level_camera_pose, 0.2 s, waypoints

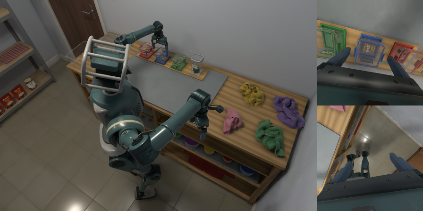R 108 886 567, 0 100 0, 22 0 -97, 110. L -82 1112 1465, 0 100 1, -84 -1 54, 110. Base. Camera 1254, -7 78 62, 100 9 0
R527722392500600500522500403110 L479778616500600501416499554110 B500500500

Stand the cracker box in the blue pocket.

L470763601500600500417500555110
